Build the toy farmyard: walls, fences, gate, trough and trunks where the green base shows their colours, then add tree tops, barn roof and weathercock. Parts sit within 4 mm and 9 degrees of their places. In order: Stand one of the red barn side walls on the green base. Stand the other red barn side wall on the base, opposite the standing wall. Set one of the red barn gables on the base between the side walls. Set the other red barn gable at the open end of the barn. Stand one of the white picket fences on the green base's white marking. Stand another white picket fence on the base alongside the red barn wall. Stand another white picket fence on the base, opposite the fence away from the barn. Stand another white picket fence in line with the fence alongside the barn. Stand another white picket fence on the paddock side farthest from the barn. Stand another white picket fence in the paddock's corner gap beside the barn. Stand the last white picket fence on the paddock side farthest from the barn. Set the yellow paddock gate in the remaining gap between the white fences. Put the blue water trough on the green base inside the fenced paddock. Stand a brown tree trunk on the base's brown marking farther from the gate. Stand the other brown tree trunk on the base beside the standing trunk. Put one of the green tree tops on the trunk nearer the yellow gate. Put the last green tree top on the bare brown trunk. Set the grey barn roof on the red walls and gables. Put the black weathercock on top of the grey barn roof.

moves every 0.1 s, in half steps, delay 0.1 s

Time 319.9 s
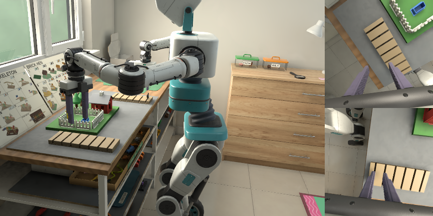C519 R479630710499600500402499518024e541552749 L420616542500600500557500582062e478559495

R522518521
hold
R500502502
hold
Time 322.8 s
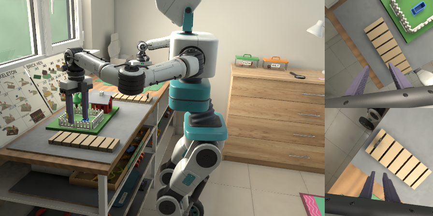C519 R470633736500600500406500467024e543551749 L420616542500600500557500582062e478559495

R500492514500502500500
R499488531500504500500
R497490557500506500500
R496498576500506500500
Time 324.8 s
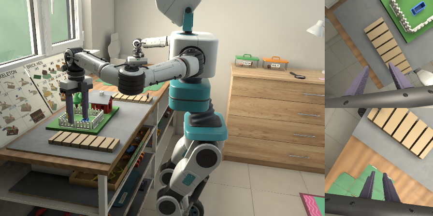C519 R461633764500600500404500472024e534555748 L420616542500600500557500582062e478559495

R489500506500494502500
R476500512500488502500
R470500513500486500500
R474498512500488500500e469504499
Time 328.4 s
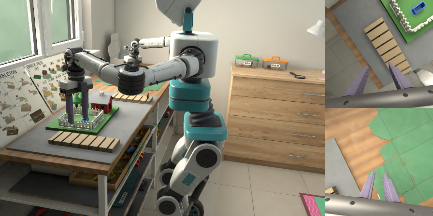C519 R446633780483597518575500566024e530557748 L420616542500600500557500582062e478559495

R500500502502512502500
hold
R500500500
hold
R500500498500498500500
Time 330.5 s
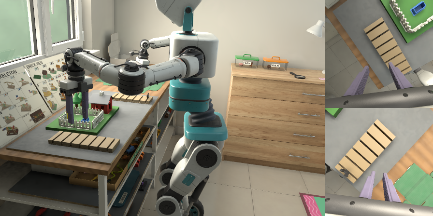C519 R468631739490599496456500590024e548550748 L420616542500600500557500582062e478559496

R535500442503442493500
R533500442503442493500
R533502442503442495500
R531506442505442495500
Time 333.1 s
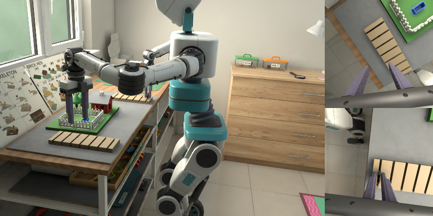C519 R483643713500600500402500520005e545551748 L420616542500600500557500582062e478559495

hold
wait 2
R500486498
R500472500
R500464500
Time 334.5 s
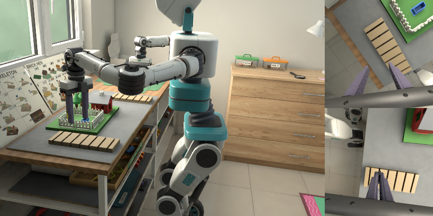C519 R469621700500600500402500519005e530556748 L420616542500600500557500582062e478559496

R419452426500498502500
R421458423
R421462425500496502500
R421470425
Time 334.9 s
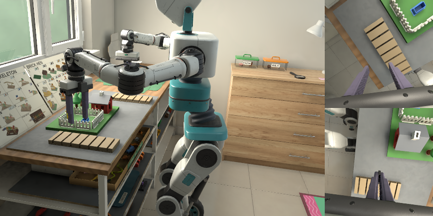C519 R452611683501600500402501517005e503558740 L420616542500600500557500582062e478559496

R421480425e410482433
R421490425500498500500e423474433
R422498427498496502500e432482432
R429508432e440492431
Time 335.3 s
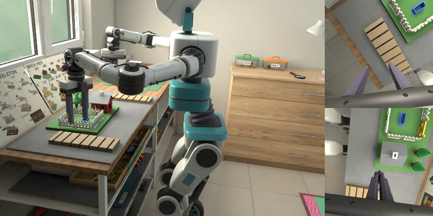C519 R435606667501600501401501515005e483555725 L420616542500600500557500582062e478558496

R436514441
R451512457
R469512472500498502500
R486510486
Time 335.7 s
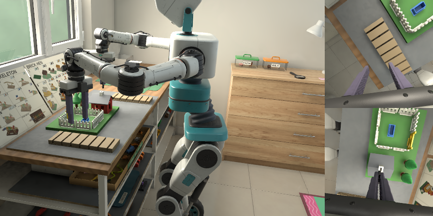C519 R423609655501600500401500515005e472554711 L420616541500600500557500582062e478559496

hold
hold
hold
hold
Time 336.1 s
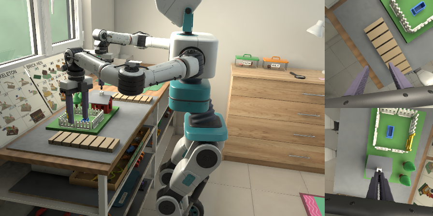C519 R421610654500600500401500514005e471555709 L420616542500600500557500582062e478559496

R500508500
R500518500
R500520502
R500518500
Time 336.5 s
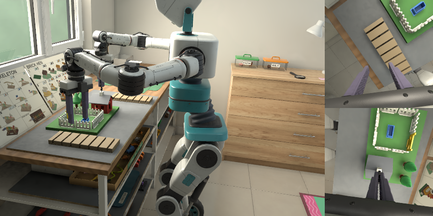C519 R421612654500600500401500514005e471556709 L420616542500600500557500582062e478559496

R500516500
R500516500
R500510500
hold
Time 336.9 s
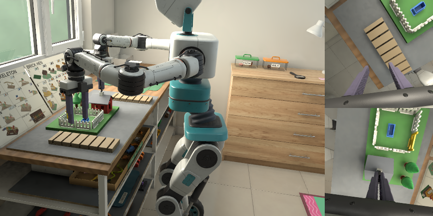C519 R421615654500600500401500514005e471557709 L420616542500600500557500582062e478559496

hold
R500502500500500500519
hold
hold
hold
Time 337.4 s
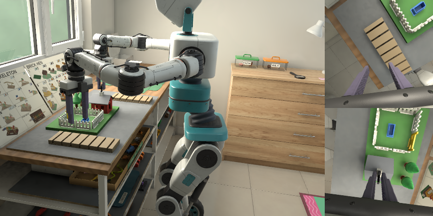C519 R422616654500600500401500514024e471558709 L420616542500600500557500582062e478559496

hold
hold
R498490500
R500474500
R500462500
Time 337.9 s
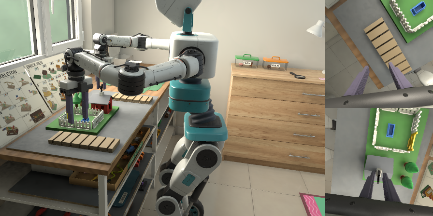C519 R421614654500600500401500514024e471557709 L420616542500600500557500582062e478559496

R500456500
R505458503
R516464510
R530474522e521482533
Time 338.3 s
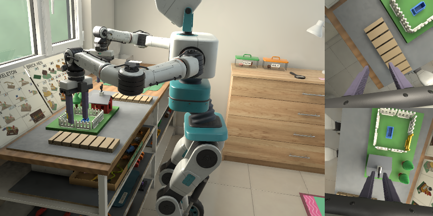C519 R422605655500600500401500514024e471553709 L420616541500600500557500582062e478559496

R548486535e534480551
R564500547e547488563
R571512551
R576522555
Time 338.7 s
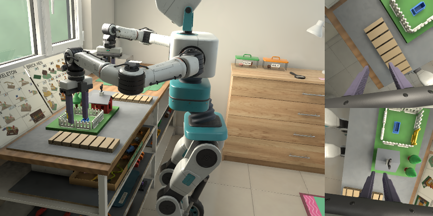C519 R433603663499600500401499514024e478550719 L420616542500600500557500582062e478559496

R578532555
R575538553
R568540548
R555538540
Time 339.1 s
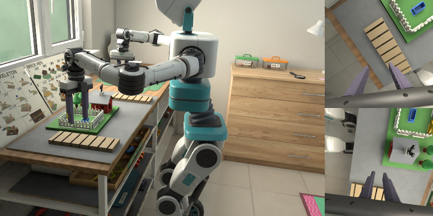C519 R450610675499600500401499514024e492553733 L420616542500600500557500582062e478559495

R537534527
R521526515
hold
hold
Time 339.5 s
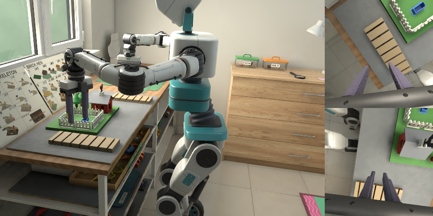C519 R457617680500600500401500514024e502556739 L420616542500600500557500582062e478559495

hold
hold
hold
hold
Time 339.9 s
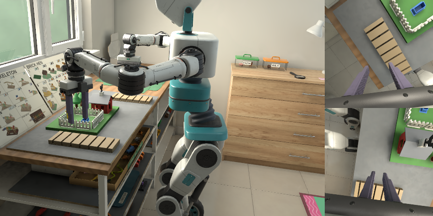C519 R457616680500600500401500514024e502556739 L420616542500600500557500582062e478559495

hold
hold
hold
hold
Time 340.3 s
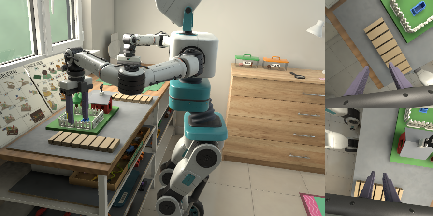C519 R457616680500600500401500514024e502556739 L420616542500600500557500582062e478559495

done
